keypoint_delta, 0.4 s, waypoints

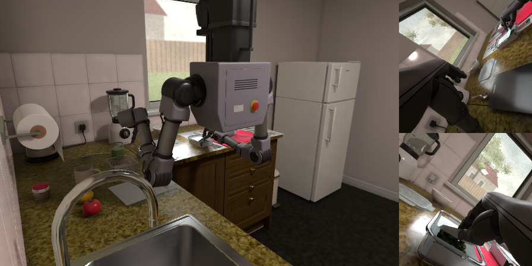R 36 500 1693, -38 75 55, -42 -67 61, 0, tips 15 39 125, 21 51 126, 5 49 126, -11 40 62, -27 38 57. L -331 387 1355, -21 85 48, -27 42 -87, 96, tips 15 12 123, 26 -105 124, 5 -106 125, -16 -106 122, -40 -102 103. Base. Camera 570, 0 27 96, 100 0 0

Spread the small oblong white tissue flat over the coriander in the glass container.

R499500502504500503504500503t500506498i499495498m500499499r500500501l500500501 L500500500t500500500i500500500m500500500 B500500500
